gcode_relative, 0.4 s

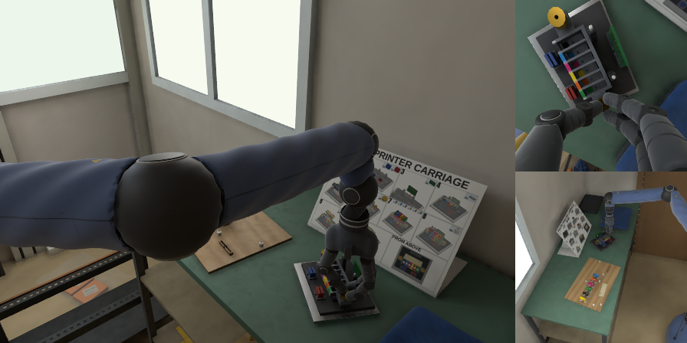R -186 -1041 77, -1 0 -100, -74 -68 0, 0, tips 0 -9 173, 15 12 176, -15 14 177. Base. Camera -692 -567 736, 79 -39 -47, -45 -89 -1

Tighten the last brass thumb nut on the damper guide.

G91 G1 X0.2 Y-0.1 Z-0.7 A-0.2 B0.0 C0.2 S26.7
M100 (thumb) 0.0 -21.4 4.8
M100 (index) 0.0 15.9 3.8
M100 (middle) 0.0 15.9 2.9
